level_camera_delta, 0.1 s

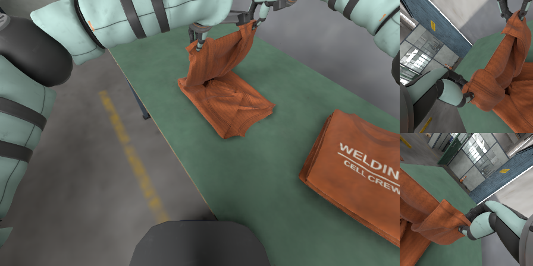R 177 243 578, -11 98 18, -51 -21 83, 2, tips 13 34 103, 18 49 105, 3 48 105. L -7 243 448, -5 99 17, 29 17 -94, 2, tips 14 -35 102, 18 -50 105, 4 -50 105. Base. Head 0 45. Camera 469, 0 85 53, 100 0 0

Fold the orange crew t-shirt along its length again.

R504505495502499501498t502514494i499488495m500494497 L503505495501500500498t501487494i499511496m500505498 B500500500 E500500
